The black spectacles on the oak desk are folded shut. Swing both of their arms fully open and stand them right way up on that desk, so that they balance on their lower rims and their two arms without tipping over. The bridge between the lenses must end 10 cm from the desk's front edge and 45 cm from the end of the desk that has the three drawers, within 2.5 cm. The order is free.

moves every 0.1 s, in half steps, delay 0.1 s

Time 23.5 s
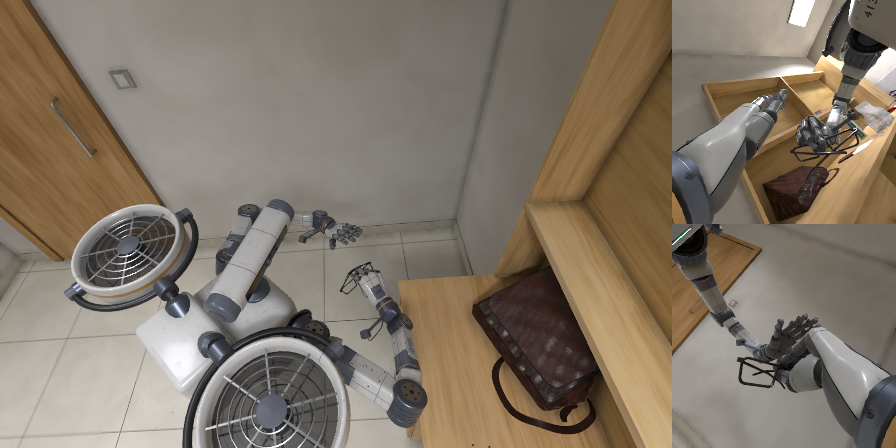C550 R488765413456548575476412542000t515542623i523549625m505548625r490543556l478542551e516737308 L485755429561531427492594534027t562400576i525362603m504353609r483362605l459384591e392753473

Ri499496498 Lt487528514i491571526m500588501r504569511l507538513
Lt474539507i495576512m502591464r507591475l515573496
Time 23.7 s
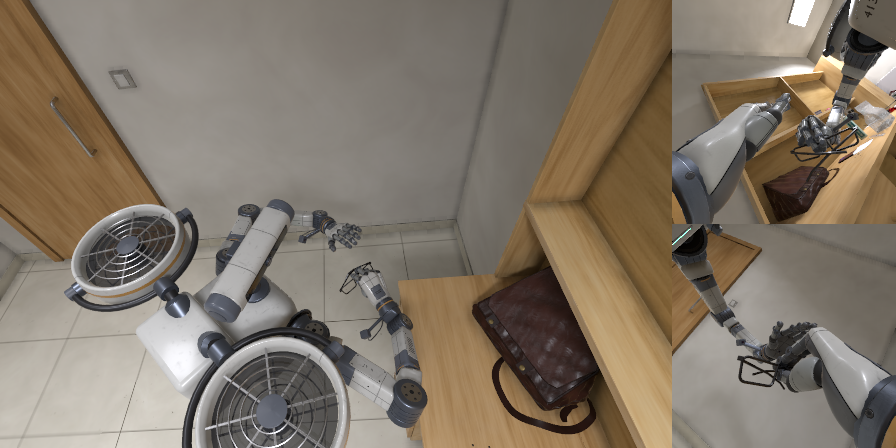C550 R488765413456548575476412542000t515542623i524549625m505548625r490543556l478542551e516737308 L485755429561531427492594534010t559408584i519385620m503381623r483378615l460385593e392753473

Rt500508496i499497498m500498498 Lt467540495i499549501m503555454r506566449l516569467
Lt475529492i501522496m502515471r503526457l504536458
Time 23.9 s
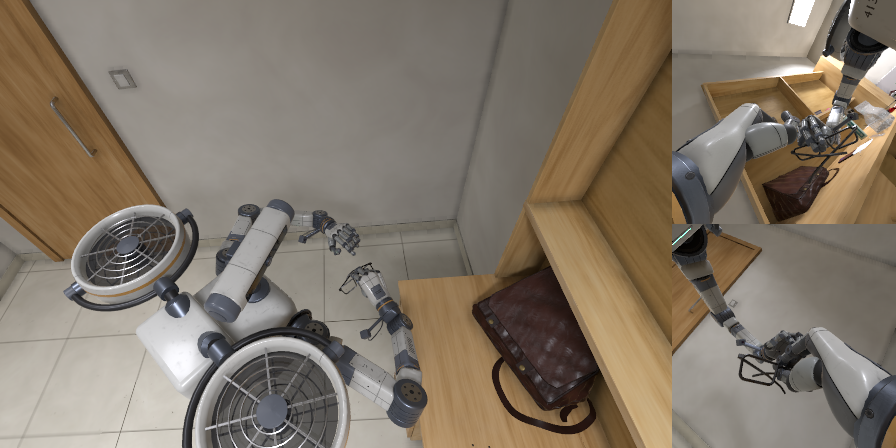C550 R488765413456548575476412542000t515542623i524549625m505548625r490543556l478542551e516737308 L485755429561531427492594534000t536439587i516443627m506454587r489457587l472454587e392753473

Li500505499
Lt495504497i501504499m500501494r500500494l503500492
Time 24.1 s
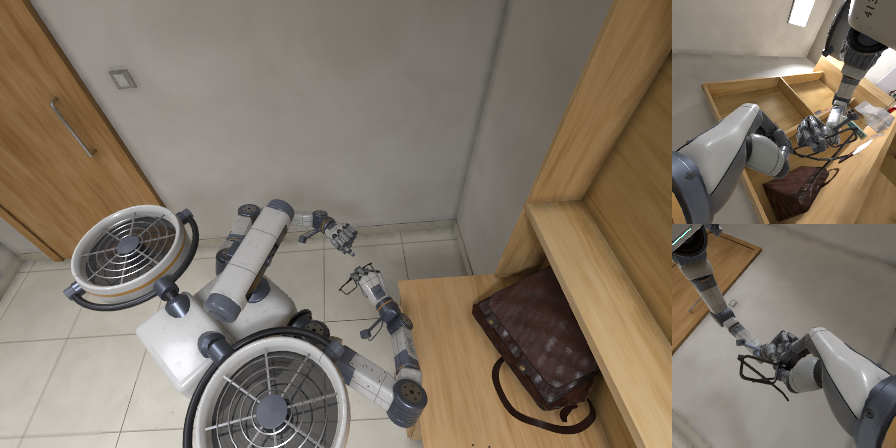C550 R488765413456548576476412542000t515543622i524550625m505549624r490543556l478542551e516737308 L485755429561531427492594534000t523455583i517449625m506456580r490460570l476461563e392753473

Rt501507498 Lt499501499i500503499m500500495r500499496l501500497
L504500494506500500500t499501499m500500496l501500498
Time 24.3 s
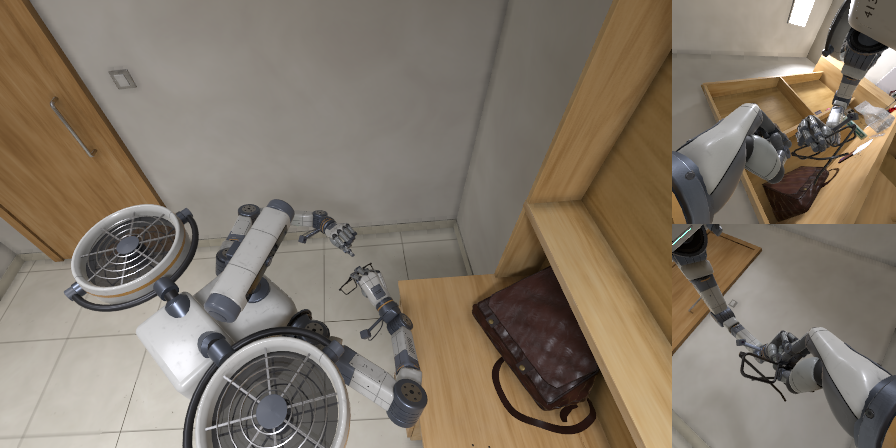C550 R488765413456548576476412542000t515543622i524550625m506549624r490543556l478542551e516737308 L485755429561531427492594534000t523455582i517451625m506456576r490460567l477462561e392753473

L507500487516498503500t498501499r500500499
L512498475526498506500
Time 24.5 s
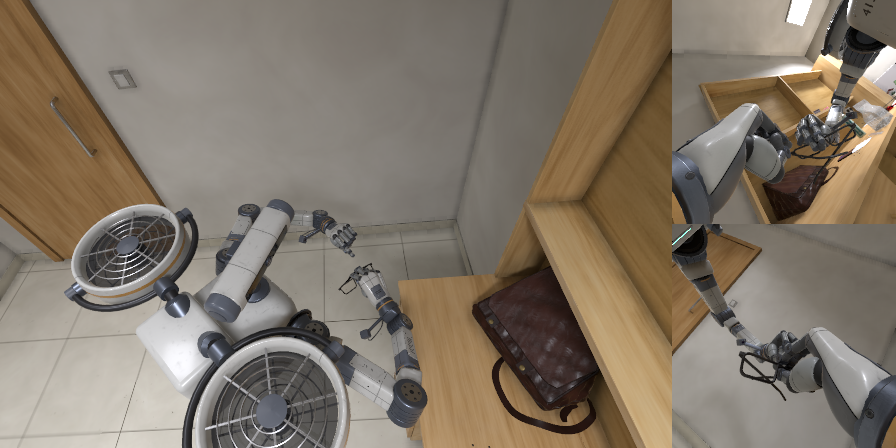C550 R488765413456548575476412542000t515543623i524550625m506549624r490543556l478542551e516737308 L486755428561536429491592539000t522456581i517452625m506456574r490460566l478462560e392751474

Rt501508498 L514498471530498506500
Ri498495498m500496498 L516500471532500506500
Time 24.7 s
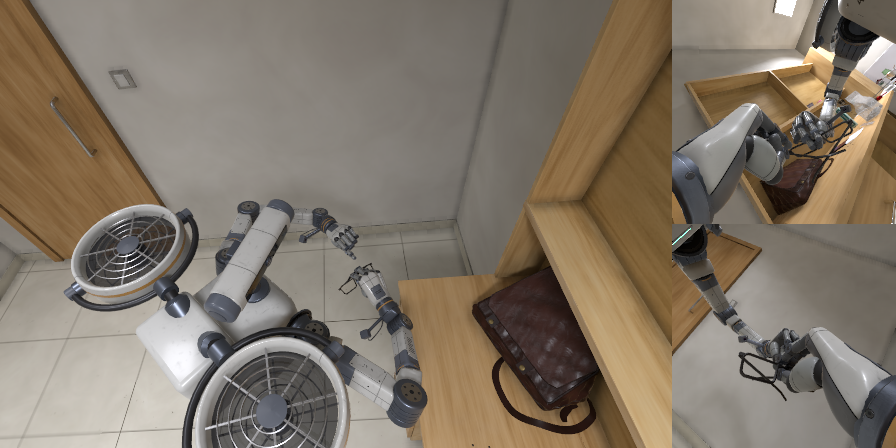C550 R488765413456548576476412542000t515543623i524550625m506549624r490543556l478542551e516737308 L487756426560543433489588546000t521456581i517452625m506456574r490460566l478462560e393750474

L516504473528500506500
Rt501508497i498494498m500495498 L516512475518500503500
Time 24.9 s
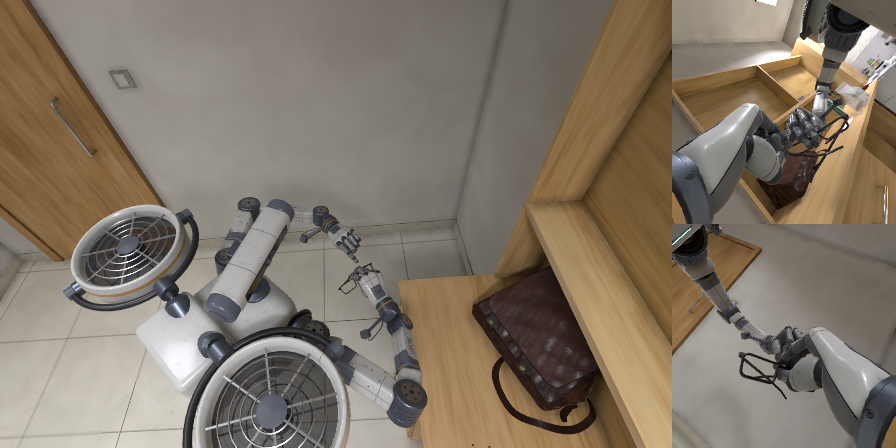C550 R488765413456548576476412542000t515543623i524550625m506549624r490543556l478542551e516737308 L489756423559552438487582556000t521456581i517452625m506456574r490460566l478462560e394746475

L518522481
L517526487
